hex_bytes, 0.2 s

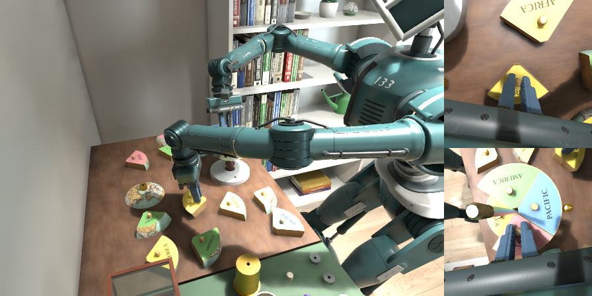R 14 473 840, 10 94 -32, -95 -1 -32, 11. L -75 573 647, 18 98 -1, -6 1 -100, 11. Base. Camera 616, 0 53 85, 100 1 0

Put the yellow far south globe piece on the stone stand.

7FE80080A800800800C42800800800800800800FFF800800800
